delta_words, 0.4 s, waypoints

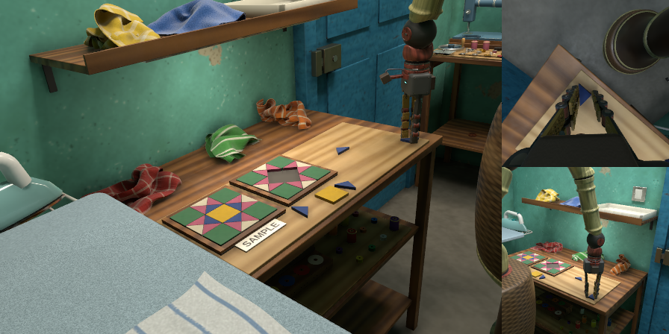R 412 479 1143, 0 100 0, -2 0 -100, 28. Camera 1273, -4 43 90, 100 9 0

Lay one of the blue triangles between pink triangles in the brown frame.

R up 5 tipaway 0 close 6
